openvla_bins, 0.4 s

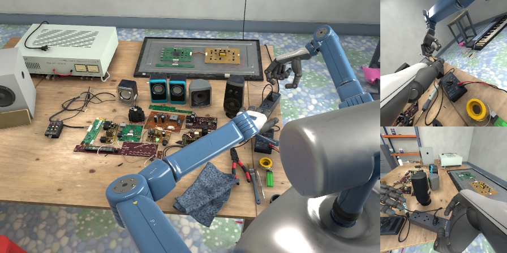R 392 -172 1637, -23 95 22, -86 -30 41, 24, tips 24 35 155, 24 99 157, 9 62 105, -14 57 94, -30 56 85. L 253 61 1465, 7 59 80, -36 76 -53, 39, tips 79 -148 105, 38 -203 137, 6 -212 151, -25 -206 138, -57 -175 121. Camera 1575, -2 -71 -70

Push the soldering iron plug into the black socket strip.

140 113 113 128 128 128 46 128 128 128 128 128 128 128 128 128 128 128 128 128 128 128 113 131 80 128 128 128 77 128 128 128 128 128 128 128 127 126 128 128 128 128 128 128
